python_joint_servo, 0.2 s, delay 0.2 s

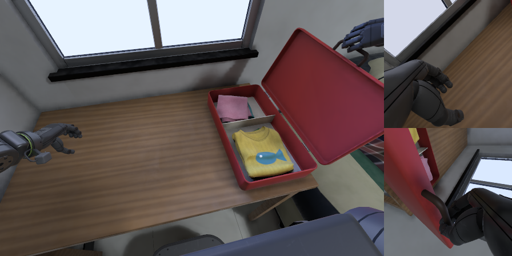R joints 122 82 -108 60 127 -73 -121, 518 -597 365, 67 -25 -70, 20 97 -16, 0, tips 14 36 102, 18 43 103, 4 53 105, -11 51 102, -23 48 92. L joints 29 79 -41 123 54 -42 37, 484 282 174, 15 -13 -98, -95 25 -18, 39, tips 12 -13 105, 18 -65 105, 3 -65 106, -11 -65 102, -23 -67 92. Torso joints 716. Base. Head -12 52. Camera 126 -17 619, 60 -13 -79, -21 -98 0
right.servo_j([2.128, 1.424, -1.893, 1.048, 2.208, -1.267, -2.115])
right.gripper.move(0.000)
right.move_thumb(0.014, 0.036, 0.102)
right.move_index(0.018, 0.043, 0.103)
right.move_middle(0.004, 0.053, 0.105)
right.move_ring(-0.011, 0.051, 0.102)
right.move_little(-0.023, 0.048, 0.092)
left.servo_j([0.510, 1.376, -0.721, 2.147, 0.937, -0.731, 0.646])
left.gripper.move(0.039)
left.move_thumb(0.012, -0.013, 0.105)
left.move_index(0.018, -0.065, 0.105)
left.move_middle(0.003, -0.065, 0.106)
left.move_ring(-0.011, -0.065, 0.102)
left.move_little(-0.023, -0.067, 0.092)
torso.move(0.716)
base.move(0.000, 0.000, 0.000)
head.move(-0.211, 0.906)

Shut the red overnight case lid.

right.servo_j([2.155, 1.451, -1.879, 1.161, 2.145, -1.254, -2.016])
right.move_thumb(0.015, 0.050, 0.096)
right.move_index(0.017, 0.040, 0.101)
right.move_middle(0.004, 0.044, 0.102)
right.move_ring(-0.011, 0.047, 0.100)
right.move_little(-0.023, 0.047, 0.092)
left.servo_j([0.509, 1.377, -0.721, 2.147, 0.937, -0.729, 0.647])
left.move_thumb(0.013, -0.014, 0.105)
